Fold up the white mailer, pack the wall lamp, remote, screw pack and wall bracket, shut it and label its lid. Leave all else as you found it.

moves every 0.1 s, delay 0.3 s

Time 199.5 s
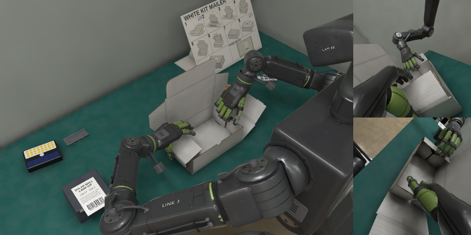C545 R554724480519597514419524447000t564596580i523581605m505584611r486578605l469568591e633690477 L500721440542584535436554446095t515514622i521405626m504403625r488403622l472409609e466674341

L501500501498500502500t500489503i500501500m500499500r500502500l500499500
L501500501498500502500t501469505i499507499m500500499r500502500
Rr499503503 L501500501498500502500t502452503i499515498m500504498r500501500
L501500501498500502500t501456501i499520497m501510498r500507499
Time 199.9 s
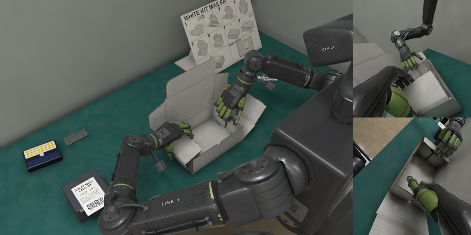C545 R554724480519597514419524447000t564596580i523580605m505584611r487578605l469568591e633690477 L500721440539586533434551445081t515514622i521418626m504417626r488416622l473416610e465673341

L502499501499500502500t502457499i500526495m501516497l500505500
L503499502499499502500
Rr498504502 L503499502499499501500t501459499i499525496r501508499
L503499502498500501500
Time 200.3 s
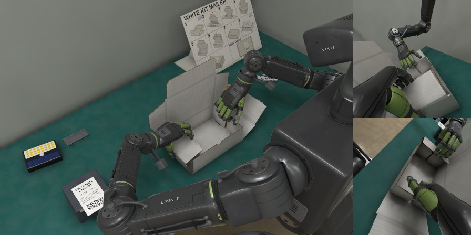C545 R554724480519597514419524447000t564596580i523580605m505584611r487578606l469568591e633690477 L500722440536588530432547443073t515503625i521416625m504414625r487414622l472414610e465672342

L503499502498500501500r500508500
L503499502498500502500
Ri500502501 L504501503495500506500
L506503504491500510500t503460495i500521496l500502500
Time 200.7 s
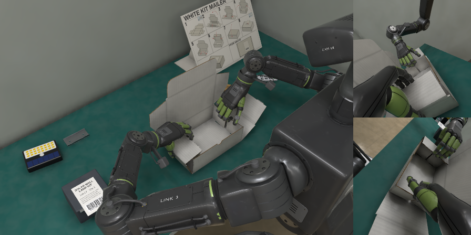C545 R554724480519597514419524447000t564596580i523580605m505584611r487578606l469568591e633690477 L500722440533590528431543442071t515502625i521417625m504416625r488416621l472419610e464670343

L507504504489500513500t503466485i500517497m500516499r500505499l500511500e494478522
L509505505488501514500t502475491i500515498m500514500r500503500l500513500e495476527
L508508506488501514500t500495499i500504499m500503500r500501500l500502500e497478528
L507512505488500514500t499511504i500493500m500489500r500497501l500491500
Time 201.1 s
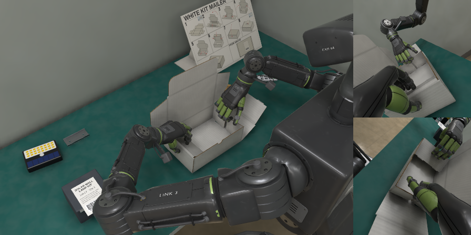C545 R554724480519597514419524447000t564596580i523580605m505584611r487578606l469568591e633690477 L500723440526594522428534439029t515477627i520437623m505429622r488423621l472419610e463666346

L505514503490500512500t499510503i500489500m500486500r500495500l500488500
L502516500492500510500t500509501i500490501m500488500r500493500l501492500
Rr499502501 L500513498495500507500t500513498i500488501m500490501r500492500l501493500
Ri501501501 L500507498497500504500t500494499i500491503m499501503r500505500l500502499
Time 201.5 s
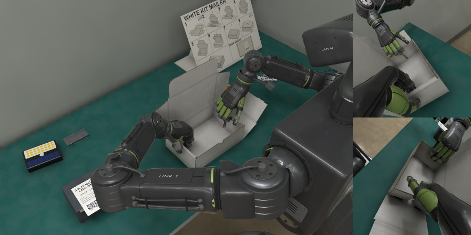C545 R553724480519597514419524447000t564596580i523581605m505584611r486579606l469568591e633690477 L501726441505600505424507436014t516471625i521445622m505439622r488426621l472428610e461656358

L499505497498500502500t500485498m499501502r500505500l500502499
Ri502501502 L499505497499500502500t500489499i500497502l500502499
Rr499501502 L499505498t500491499i500499500m500499500r500505500l500504500
L499503499t500496500l500505500
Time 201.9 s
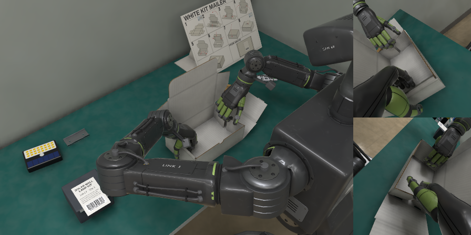C545 R554724480519597514419524447000t564596580i523581605m505584611r487579606l469568591e633690477 L501732441492599494424490436044t515484626i521428624m504423624r488418622l473416610e462655364

L498502498r500505500l500505500
L498502498t500496500r500501500l500505500
L498502498t500495499l500505500
L498502498r500499500l500505500
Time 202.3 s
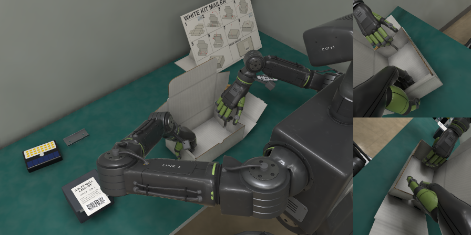C545 R554724480519597514419524447000t564596580i523580605m505584611r487578606l469568591e633690477 L500734440490599493424488436030t515469625i521425625m504425625r488426622l472422609e462655364

Ri501502502 L498502498499500500500t500496500l500505500
L498502499l500505500
Rr499503502 L499502499t500498500l500505500
L499501498t500496500l501500500
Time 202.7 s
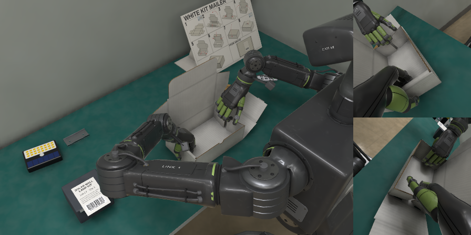C545 R554724480520597514419524447000t564596580i523580605m505584611r487578606l469568591e633690477 L499735439490599493424488436025t515465624i521425625m504425625r487427622l472427609e462656363

L499501498l500499500
hold
L500500500t500495498i500504500m500502500r500501500l500498500
Lt502480491i500513498m500507499r500503500l500499500
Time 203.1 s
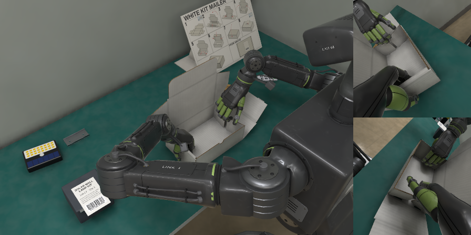C545 R554724480520597514418524447000t564596580i523580605m505584611r487578606l469568591e633690477 L498736439490599492424487436022t515461624i521425625m504424625r487426622l472432609e462656363

L499499499502500498500t504467481i500520495m500511497r500505499l500501500
Ri500502502r500503501 L498498498504500496500t505464478i500521494m501511497r500506499l500502500
L499498499504500496500t505468480r500505499
L500498499504500496500t504473483i499518494m500508498r500505499
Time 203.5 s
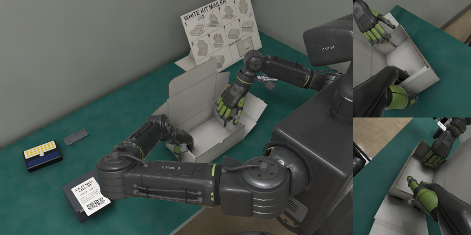C545 R554724480520597514419524447000t564596580i523580605m505584611r487578606l469568591e633690477 L498737438490599492424487436015t516456624i521428625m504426625r487427622l473429609e462657363

hold
Lt504474484l500502500
Rr499501501 Lr501505499
hold
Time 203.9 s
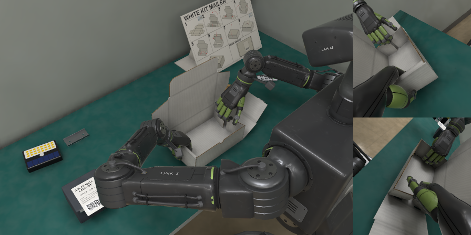C545 R554724480520597514419524447000t564596580i523580605m505584611r487579606l469568591e633690477 L497737437496600497424495436004t516449621i521431625m504430624r487430621l473430609e462659358

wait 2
Ri501503502r499501501
L501498500
Rr500500501
Ri501504502
Lt504475485m501509497r500506499
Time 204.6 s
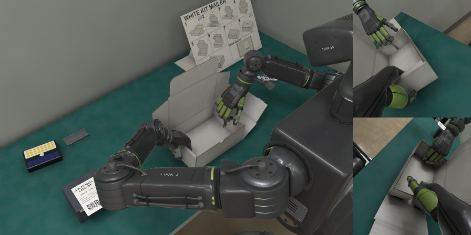C545 R554724480520597513419524447000t564596580i523580605m505584611r487579606l469568591e633690477 L497737437496600498423496436004t516450621i521432625m504431624r488430621l472430609e462659357

hold
Ri500503502
Ri500503502
Rr499502501 L501501500
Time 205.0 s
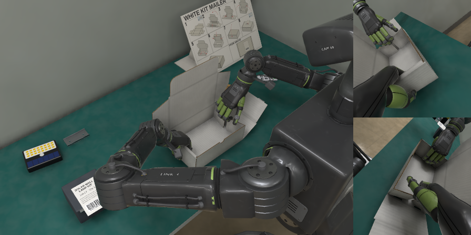C545 R554724480520597513419524447000t564596580i523581605m505584611r487578606l469568591e633690477 L497736437496600498423496436004t516450621i521432625m504431624r487431621l472430609e462659357

L501503500499499501500
L501504500
L502504500498500502500
L502503500t504476486m500508497r501506498l501500499
L501503500
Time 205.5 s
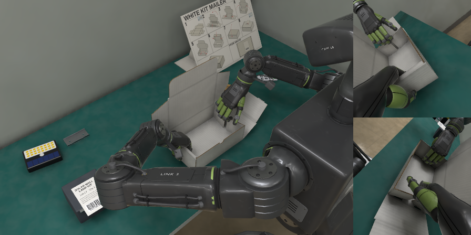C545 R554724480520597513419524447000t564596580i523581605m505584611r487578606l469568591e633690477 L497737437496600497424495436004t516450621i521432625m504431624r487431622l472431609e462659358

hold
Ll499501500
Lt503478487i500516495m500507497r500505499
Lt502485493i500512497m500504498r500504499
Lt501491496i500508498m500503499r500503499l500499500
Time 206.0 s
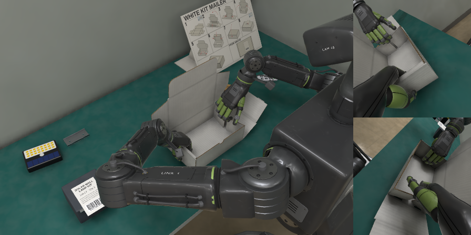C545 R554724480520597513419524447000t564596580i523581605m505584611r487578606l469568591e633690477 L497738437494600496423493436004t516450621i521432624m504431624r488431621l473431609e462659359

Ri501502503 Lt501493498i500506499m500502500
Lt500494498i500505499m500501500r500502499
Lt500495498i500504499r500501500
Lt500493498
Lt500494498
hold
Lt501494498
L501502498503500503500
L502502498507500506500e498495494
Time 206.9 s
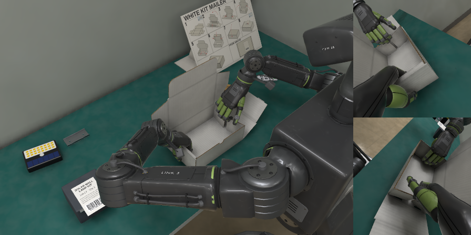C545 R554724480520597513419524447000t564596580i523580605m505584611r487578606l469568591e633690477 L497738438494600496424493436006t515453623i521432624m504431624r488431621l473430609e462659359

Rr499502502 L502502497508501507500t501493497
Ri501503502 L502501497508501508500
L503501497508501508500
Rr499502501 L503501497509501507500
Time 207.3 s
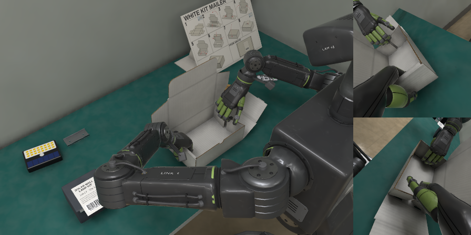C545 R554724480520597513419524447000t564596580i523580605m505584611r487578606l469568591e633690477 L497738438490600501424493435006t515453623i521433624m504431624r488431621l473430609e462658358

Ri501503502 L503502497509501507500
L503501497508501507500t502492497
L503501498505501505500
hold
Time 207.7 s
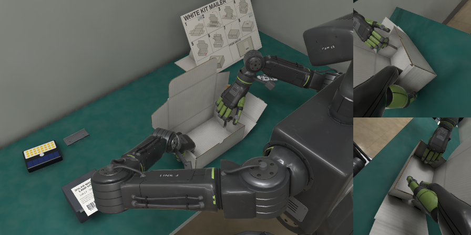C545 R554724480520597513419524447000t564596580i523580605m505584611r487578606l469568591e633690477 L497738437478596516424494436006t515453623i521433624m504431624r488432621l473430609e461657354

L501501499
hold
Rr499501501
hold
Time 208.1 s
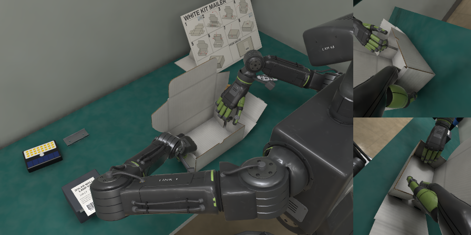C545 R554724480520597513419524447000t564596580i523581605m505584611r487579606l469568591e633690477 L498738437473594522424494436006t515454623i521433624m504432624r488432621l473430609e461659351

L501501499500500501500
L502502498503500503500
L502502497506501506500
Rr499501500 L503502497507501507500
L503503498508501507500
L502503498508501508500
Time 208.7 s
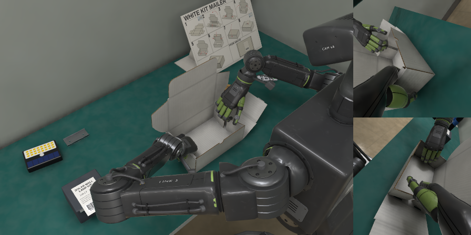C545 R554724480520597513419524447000t564596580i523581605m505584611r487579606l469568591e633690477 L498738437471592526424494436006t515454623i521433624m504432624r488432621l473430609e461660350

L502503497508501508500t503490496i499502500
L502503497
L502504497503501503500
Ri501502502 Lt500489496
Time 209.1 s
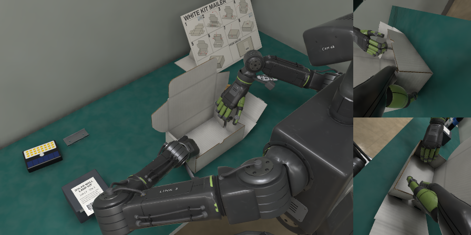C545 R554724480520597513419524447000t564596580i523581605m505584611r487579605l469568591e633690477 L498737437462585536424493436007t516455624i521434624m504432624r488432621l473430609e462665345

Rr499501502
hold
hold
hold
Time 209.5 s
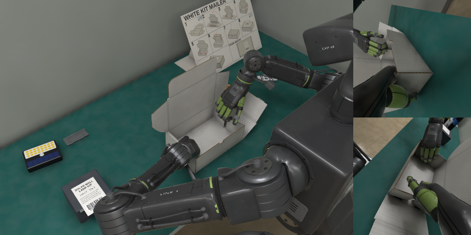C545 R554724480520597513419524447000t564596580i523581605m505584611r487578605l469568591e633690477 L498737438460584538424493435007t517455624i520434624m504432624r488432621l473430609e463667343

L502505497503501502500
L502506497504501503500
L502507496
Rr499503502 L501508496504501504500t499488495
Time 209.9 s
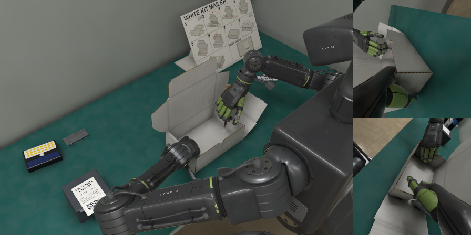C545 R554724480520597514419524447000t564596580i523581605m505584611r487577605l469568591e633690477 L498737438460584538424493435007t517455624i520434624m504432624r488432621l473430609e463667343

L501508496504502504500t500487495i501502500
L501509496504502504500
hold
L501509496
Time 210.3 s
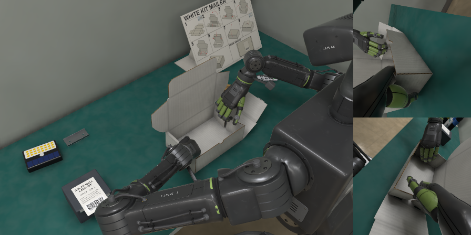C545 R554724480520597514419524447000t564596580i523581605m505584611r487577605l469568591e633690477 L498737438459582539425493435008t517456624i520434624m504432624r488432621l473430609e464669342

hold
Ri500501501
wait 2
L500511496
Ri501501502r499503502 L500512496
L500513496
L500512496
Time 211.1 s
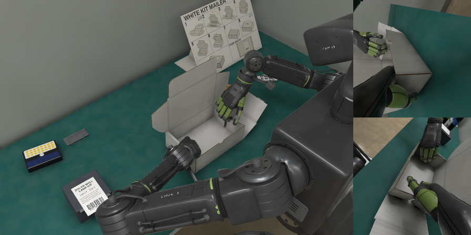C545 R554724480520597514419524447000t564596580i523581605m505584611r487578606l469568591e633690477 L498737438458582539425493435008t516456624i521434625m504432624r488432621l473430609e464669342

L500509496e502506494
L499506497
L499503497503502502500
Ri501502501 L500500497
L500500498i500504499
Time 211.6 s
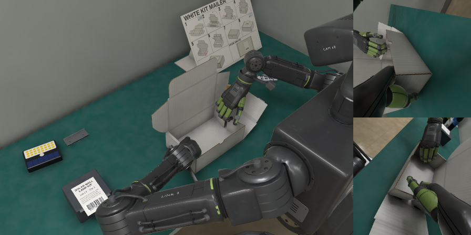C545 R554724480519597514419524447000t564596580i523580605m505584611r487578606l469568591e633690477 L498737437458582539425493435008t516456624i521434625m504432624r488432621l473430609e463669343

hold
Rr498503502
Lt499487495
R504504500
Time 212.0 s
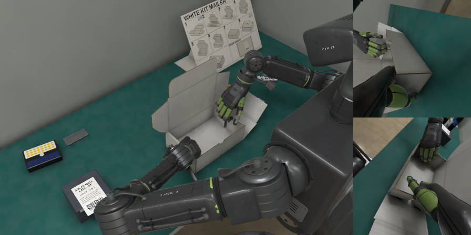C545 R554724480519597514419524447000t564596580i523580605m505584611r487578606l469568591e633690477 L498737437458582539425492435007t517455624i521434625m504432624r488432621l473430609e463668343

R507488499498500500500
R511470499496501504500
R516461507494501508500i500499499r499501500
R523464516493500510500r501498498 Lt499489495m500501500
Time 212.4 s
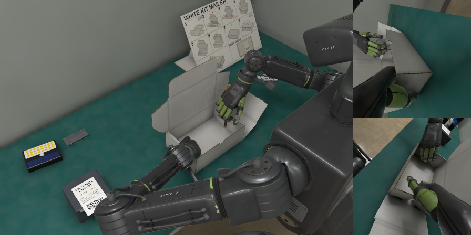C545 R554724480520597513419524447000t564596580i523581605m505584611r486580607l469568591e633690477 L498737437457581539425492435007t517455624i521434625m504432624r488432621l473430609e463668343

R528471522494501509500i499499499
R530478526495503508500 Li499505498
R532487528496505505500r501499500
R535495528498506502500
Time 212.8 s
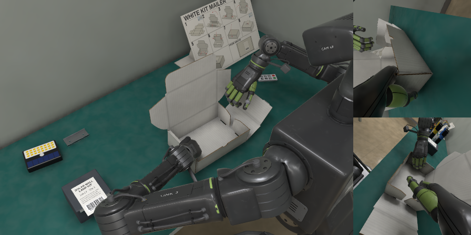C545 R562709484507600505417509445000t564596580i524581605m505584611r486580607l469568591e642685479 L498737437458581541424493436006t516453624i521433625m504432624r488432621l473430609e463668342

R535499527499507501500
R533501525500507500500e522490492
R520501515 Lt500490496i500505499r500501500
R507500504
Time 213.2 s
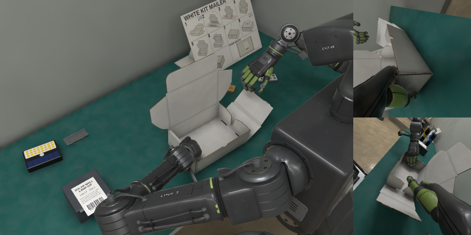C545 R576704496500600500413500452000t564596580i523581605m505584611r487579606l469568591e656678477 L499737437458581541424493436006t516453623i521433624m504432624r488432621l473430609e463668342

R500499499
Lm500502500
hold
hold
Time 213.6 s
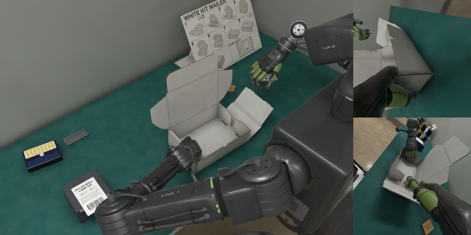C545 R583705502500600500410500456000t564596580i523581605m505584611r487579606l469568591e662675475 L499737437458581541424493436006t516453623i521433624m504432624r487432621l473430609e463668342

hold
R499499498
Lt500490496
hold
